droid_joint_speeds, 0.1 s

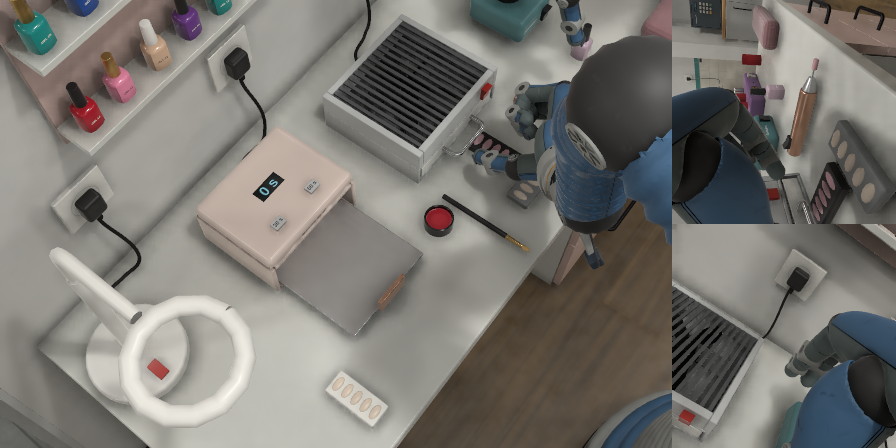R joints 127 9 8 100 37 14 -46, 767 -264 930, 0 0 -100, 100 0 0, 154, tips 26 -17 196, 37 167 199, 7 168 200, -22 168 194. L joints 108 -12 22 102 -17 48 -80, 686 -102 832, 77 0 -64, -1 100 -1, 48, tips 26 -24 198, 27 -125 200, 11 -70 120, -18 -64 106. Torso joints 328. Camera 368 609 1978, 33 -33 -88, -78 -63 -6

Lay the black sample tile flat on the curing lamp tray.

[0.00, 0.00, 0.00, 0.00, 0.00, 0.00, 0.00, 0.00, 0.000, 0.000, 0.000, 0.000, 0.000, 0.000, 0.000, 0.000, 0.000, 0.000, 0.000, 0.000, 0.00, 0.01, 0.01, 0.00, 0.00, 0.00, -0.01, 0.69, 0.000, 0.000, 0.000, 0.000, 0.000, 0.000, 0.000, 0.000, 0.000, 0.000, 0.000, 0.000, 0.000]
